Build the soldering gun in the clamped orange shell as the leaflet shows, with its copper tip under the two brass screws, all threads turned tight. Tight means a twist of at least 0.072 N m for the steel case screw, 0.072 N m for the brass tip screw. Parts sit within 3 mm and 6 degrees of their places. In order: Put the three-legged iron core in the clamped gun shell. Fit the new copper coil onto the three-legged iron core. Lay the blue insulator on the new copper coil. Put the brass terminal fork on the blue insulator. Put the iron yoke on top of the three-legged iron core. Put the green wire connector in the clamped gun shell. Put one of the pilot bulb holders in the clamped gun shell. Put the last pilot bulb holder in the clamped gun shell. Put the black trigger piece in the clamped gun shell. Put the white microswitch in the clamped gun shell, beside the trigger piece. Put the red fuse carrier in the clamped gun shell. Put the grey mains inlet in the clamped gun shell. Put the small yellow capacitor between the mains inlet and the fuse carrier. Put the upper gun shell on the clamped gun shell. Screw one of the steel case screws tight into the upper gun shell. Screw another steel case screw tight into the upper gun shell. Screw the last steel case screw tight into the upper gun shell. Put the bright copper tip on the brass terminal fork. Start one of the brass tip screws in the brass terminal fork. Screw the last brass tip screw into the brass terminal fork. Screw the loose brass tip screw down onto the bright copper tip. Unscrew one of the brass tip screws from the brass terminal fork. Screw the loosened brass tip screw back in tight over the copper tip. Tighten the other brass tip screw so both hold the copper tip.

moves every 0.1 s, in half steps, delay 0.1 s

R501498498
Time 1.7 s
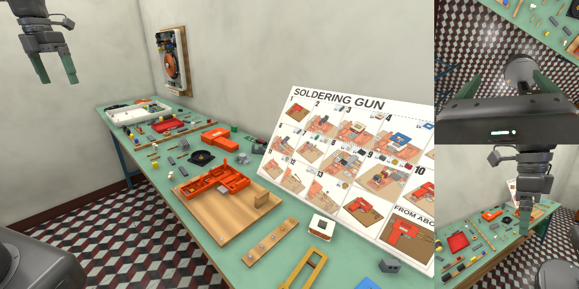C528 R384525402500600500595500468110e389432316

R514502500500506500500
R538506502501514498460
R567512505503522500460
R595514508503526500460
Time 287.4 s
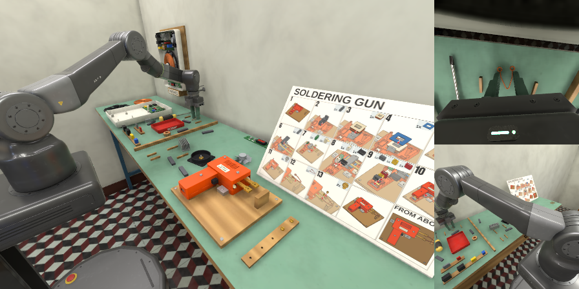C528 R465604527500600500575500434027e417503458

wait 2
R500494497
R500482497
R500464497
R498452496
R500442497
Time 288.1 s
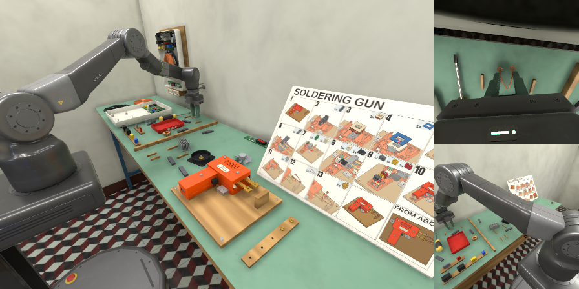C528 R465598526500600500575500434027e417500457

R501436496
R507436480500494500500
R511444456500486500500
R522456423500480500500
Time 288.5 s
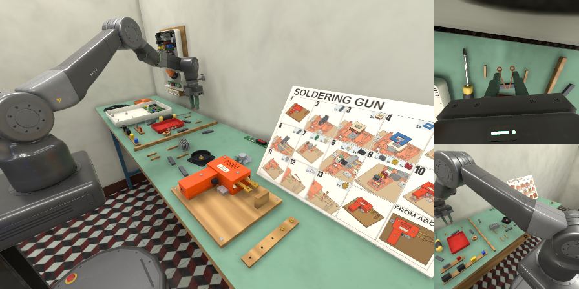C528 R466586523500600500578500438027e416490453

R533470394500476500500
R539484378500474500500
R538494375499474502500
R537498374499474502500
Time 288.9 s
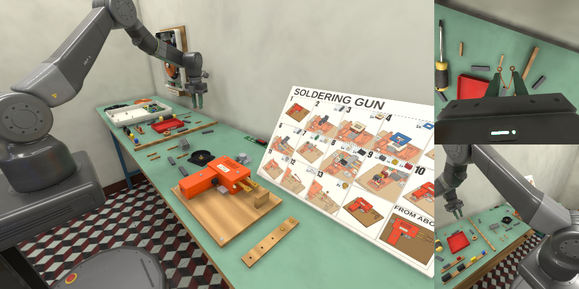C528 R474582499500600500589500453027e421474440

R537498374500474500500
R538498375498474499500
R538498375498474499500
R538498375498474499500
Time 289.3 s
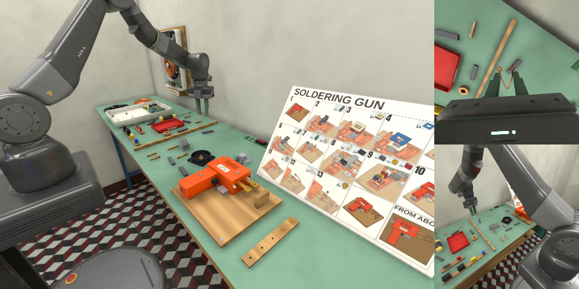C528 R482582473500600500596500472027e426465427

R538498375500474500500
R538498375500474500500
R538498375500474500500
R536498376498474499500
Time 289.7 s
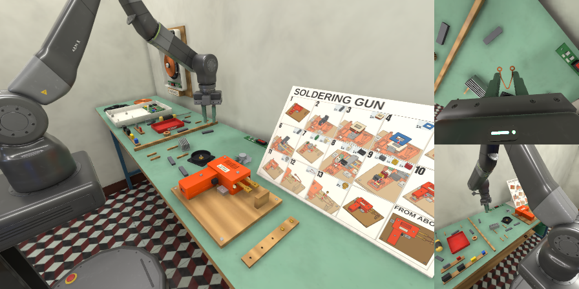C528 R491582447500600501600501491027e432459414

R536500376498474499500
R537498377498474499500
R537498377500474500500
R537498377500474500500
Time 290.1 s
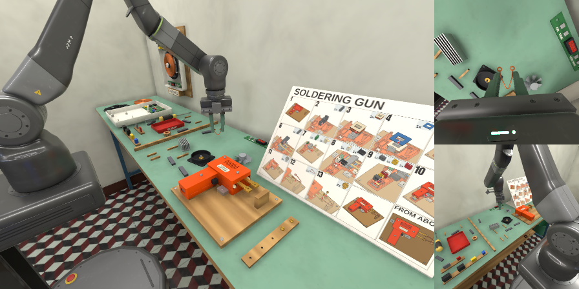C528 R500582420500600500600500510027e438457402

R537498377498474499500
R537498377498474499500
R537498377498474499500
R537500377498474499500
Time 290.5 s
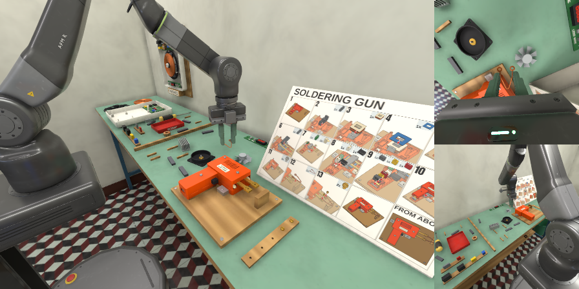C528 R509582394500600500596500529027e444457388

R537500377498474499500
R536500379500474500500
R535502380500474500500
R533510386498474499500
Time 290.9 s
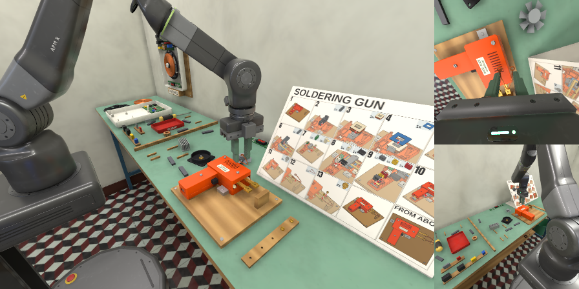C528 R517582368500600501588500547027e451460375

R528516400498474499500
R519526431498478499500
R510528461498482499500
R502518487
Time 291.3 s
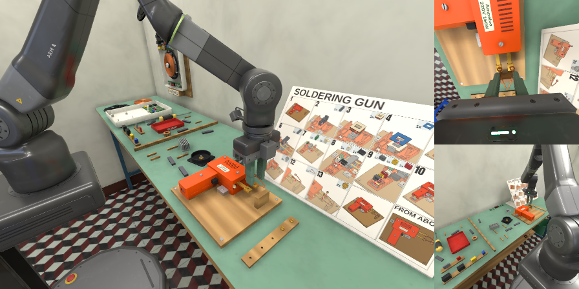C528 R523587352500600500580500561027e457465367

R500504497500496500500
hold
R497498500
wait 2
R496498502
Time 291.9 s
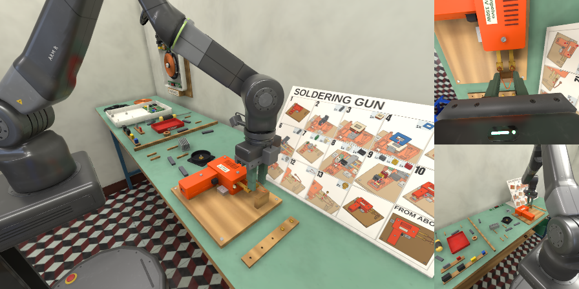C528 R523588352500600500578500562027e457466367

R495498504
R497498505
hold
R497498500
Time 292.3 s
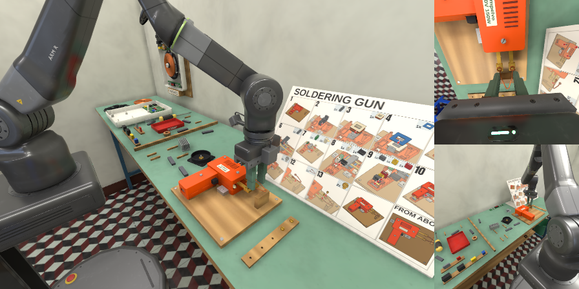C528 R522588353500600500578500562027e457465367

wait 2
R498500499500502500500
R498502496
R498506496500502500500
R498508499
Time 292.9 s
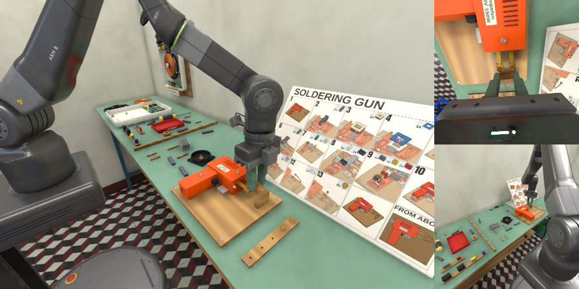C528 R522589352499600500579500561027e458466366

R499508502
R499508502
R497506500
hold
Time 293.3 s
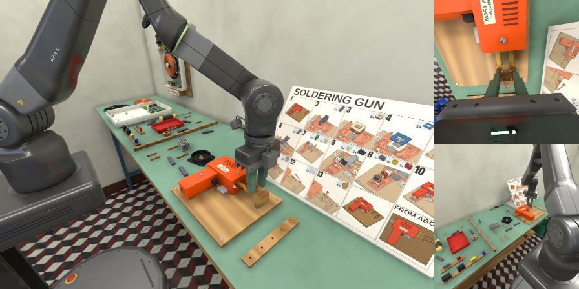C528 R523591352500600500579500561027e459467367

hold
R497500500501500498510
R497500500501500498507
hold
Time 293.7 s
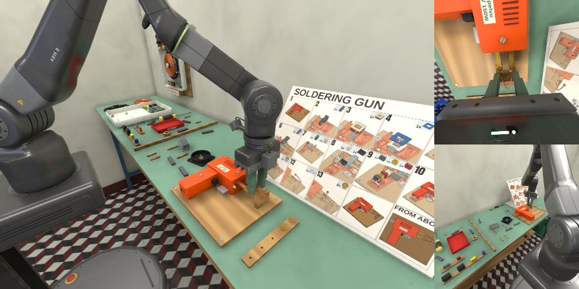C528 R523591352500600500579500561036e458467366

hold
hold
hold
hold
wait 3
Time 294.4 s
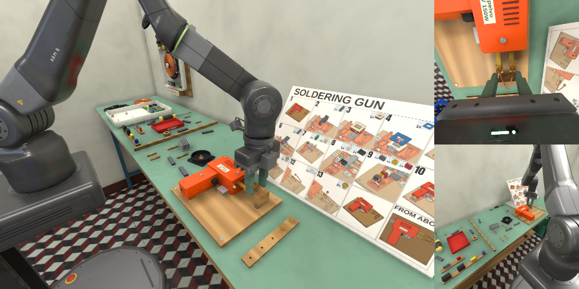C528 R523592352500600500579500561034e458467366

hold
R497490500
R498482499500504500500
R502472490500528500500
R510466475500554500495
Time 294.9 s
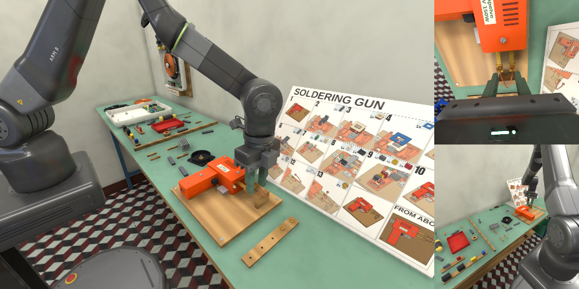C528 R523589352500600500581500558034e457466366

R523470450500576500500
R532482427500590500500
R536500420500598500500
R533514428499598502495
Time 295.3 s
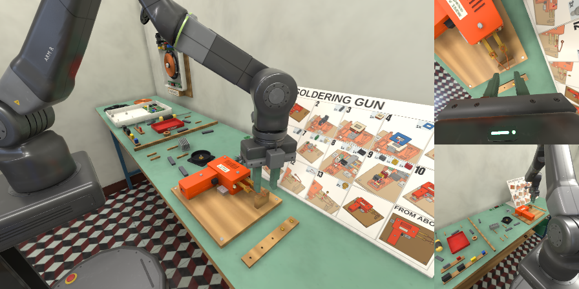C528 R529584340500600501600500504029e460469359

R523532446499598502500
R515546461498596499495
R507546480498584499500
R503534492498568499500
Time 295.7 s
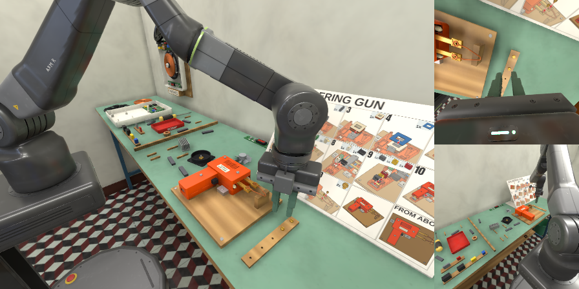C528 R534592329500600500578500438019e466477354

R498518499498540499500
hold
R497498500500502500500
hold
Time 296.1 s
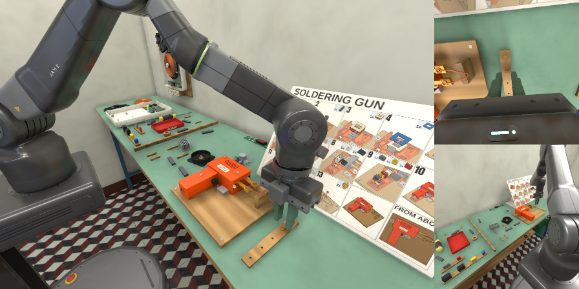C528 R534596329500600500561500421019e466479354

R497498500
R497500500
R497506500501500498500
R497514500
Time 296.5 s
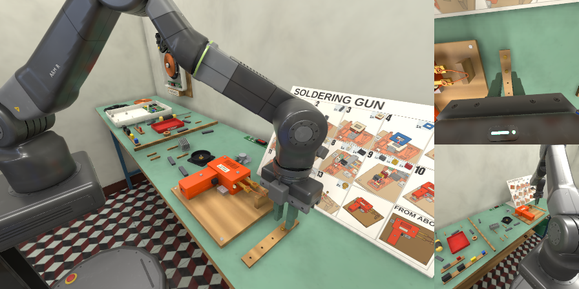C528 R534597329500600500561500420019e467479353

R497520500
R499522502
R499518502
R497512500
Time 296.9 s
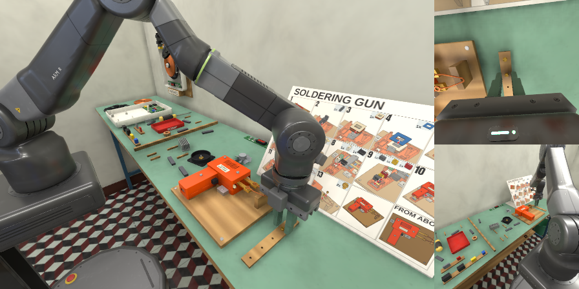C528 R534601329500600500561500420019e468482353

hold
R497500500
hold
hold
R497498500500500500481
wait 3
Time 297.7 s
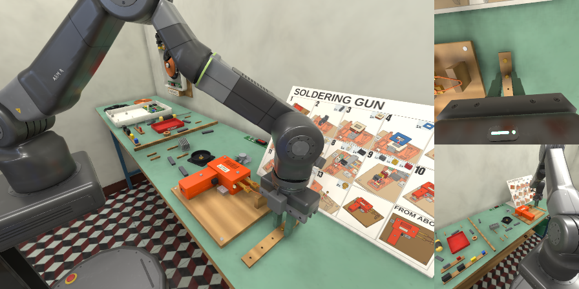C528 R534602329500600500561500420019e469482353

hold
hold
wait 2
R498490499
R498478499
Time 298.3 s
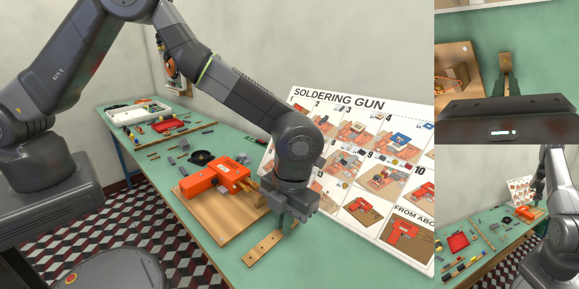C528 R534602329500600500561500420008e468482353

R497464500
R497456500
R499444502
R499440502500496500500
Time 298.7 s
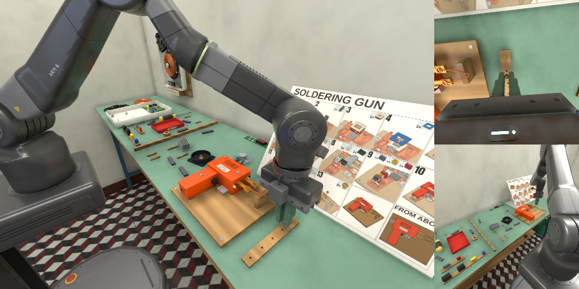C528 R534593329500600500561500420008e465477354

R497444505500474500500
R493456510500446500500
R488464524500422500500
R483470535500408500500
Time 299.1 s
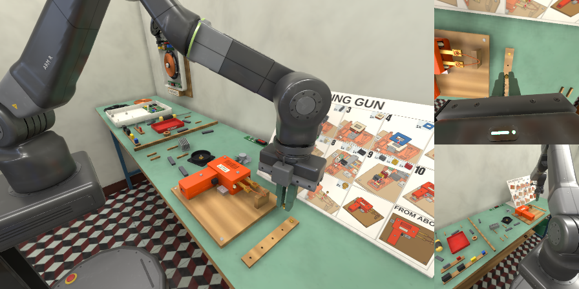C528 R533583331500600500584500446008e461471355

R478476548500402500500
R475486560500400500500
R472492568500400500500
R471498570500400500500
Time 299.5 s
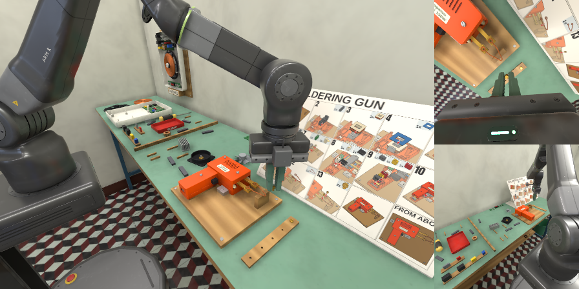C528 R528580343500600500599500516008e457465362

R472506564500400500500
R477514554500400500500
R481518541501400498500
R487522530503402500500
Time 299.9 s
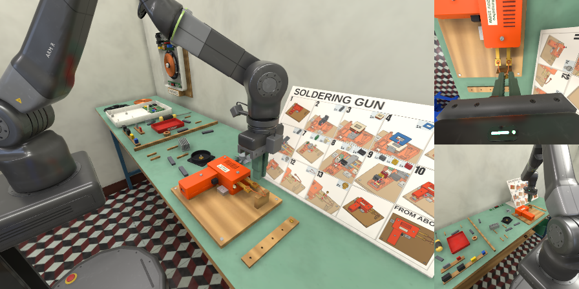C528 R524583355500600500562500579008e455463368

R490522518502414501500
R494520508500432500500
R498510503498460499500
hold
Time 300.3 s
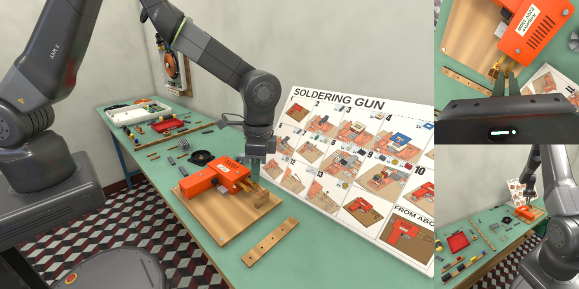C528 R523587357500600500517500599008e456465369

R497498500500498500500
hold
hold
R497504500
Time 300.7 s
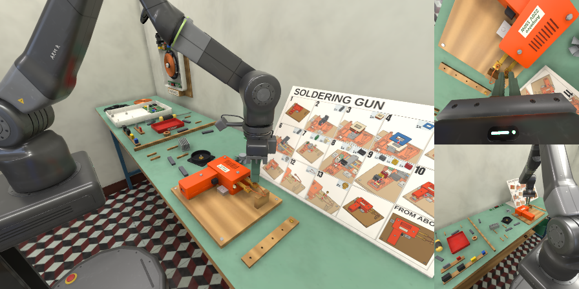C528 R523587357500600500516500599008e456465369

R496512502
R496512502
R497508500
R498502499
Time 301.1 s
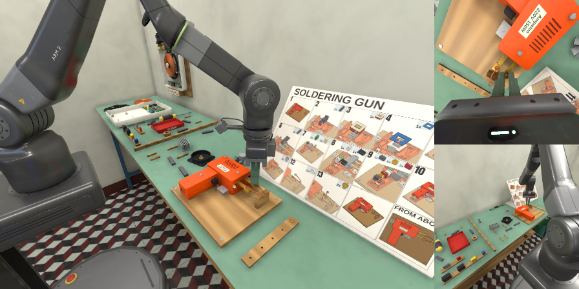C528 R522590358500600500516500599008e457466370

R498500499
R498500499
R498502499
R497502500
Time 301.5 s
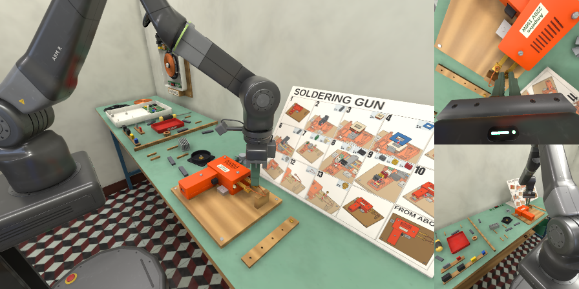C528 R523590357500600500516500599008e458466369

hold
hold
hold
R497498500501502498500
R497500500501506498500
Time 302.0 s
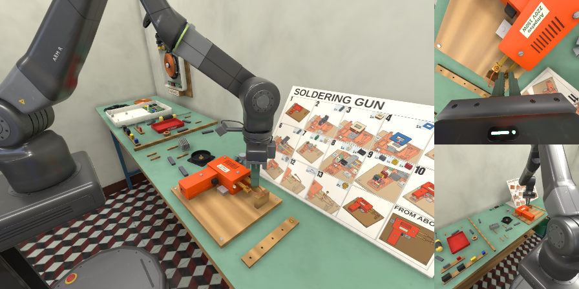C528 R522591357500600500517500599008e458466370

R498500499500518500500
R499500502500536500500
R499498502500566500500
R497498500500594500500
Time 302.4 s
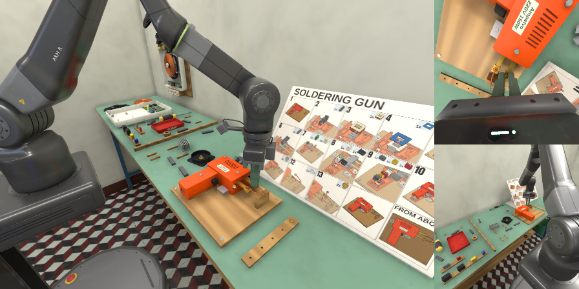C528 R523591357500600500543500590008e458467369

R497498500500608500500
R497498500500610500500
R497498500500610500500
R497500500500610500500
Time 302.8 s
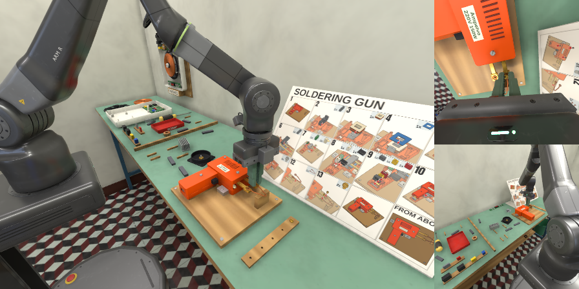C528 R523591357500600500595500532008e458467369

R497500500500610500500
R497498500500610500500
R497498500500610500500
R497498500500610500500
